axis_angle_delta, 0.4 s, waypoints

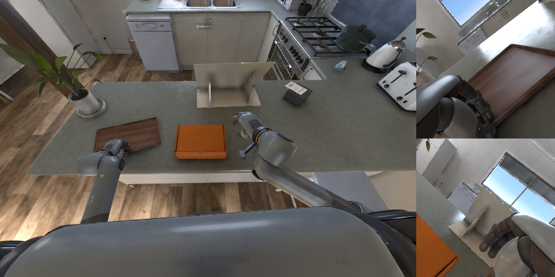R 454 -151 192, 41 8 -91, 89 19 42, 35, tips 16 21 123, 26 72 125, 6 73 124, -15 73 121. L 474 392 19, 20 2 -98, -97 -13 -20, 2, tips 17 -39 122, 24 -58 124, 6 -57 124, -13 -55 121. Base. Head -4 57. Camera 119 -4 651, 54 -4 -84, -7 -100 0

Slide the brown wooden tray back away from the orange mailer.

right position: 0.1 0.0 0.0; rotation: 0.25 0.97 0.03 0.1; gripper: 3.6; thumb: 0.0 0.0 0.0; index: 0.0 0.0 0.0; middle: 0.0 0.0 0.1; ring: 0.0 0.0 0.0
left position: 6.0 -2.2 0.1; rotation: 0.08 -0.35 -0.93 2.4; gripper: 0.2; thumb: 0.0 0.0 0.1; index: 0.0 0.1 0.0; middle: 0.0 -0.1 0.0; ring: 0.0 0.0 0.0
base: 0.0 0.0 0.0
